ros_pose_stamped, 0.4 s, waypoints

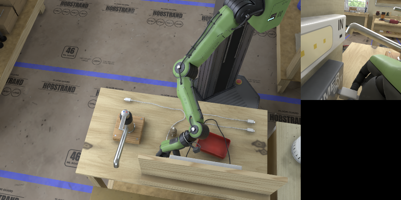R 414 -683 44, 35 -37 -86, -59 -80 11, 3, tips 17 33 106, 18 58 108, 7 45 64, -10 43 57. Base. Camera 788 -882 1393, -45 18 -88, 44 90 -4
pose: {position: {x: 0.4145, y: -0.6835, z: 0.0445}, orientation: {x: 0.922, y: -0.286, z: 0.229, w: 0.129}}
gripper: {position: 0.0032}
thumb: {thumb_x: 0.0170, thumb_y: 0.0333, thumb_z: 0.1065}
index: {index_x: 0.0182, index_y: 0.0583, index_z: 0.1083}
middle: {middle_x: 0.0067, middle_y: 0.0447, middle_z: 0.0639}
ring: {ring_x: -0.0100, ring_y: 0.0428, ring_z: 0.0567}
base: {forward: 0.0000, left: 0.0000, turn_left: 0.000}

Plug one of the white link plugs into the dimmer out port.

pose: {position: {x: 0.4204, y: -0.6848, z: 0.0496}, orientation: {x: 0.920, y: -0.292, z: 0.229, w: 0.123}}
gripper: {position: 0.0003}
thumb: {thumb_x: 0.0210, thumb_y: 0.0570, thumb_z: 0.0912}
index: {index_x: 0.0242, index_y: 0.0345, index_z: 0.0909}
middle: {middle_x: 0.0067, middle_y: 0.0446, middle_z: 0.0637}
ring: {ring_x: -0.0099, ring_y: 0.0428, ring_z: 0.0562}
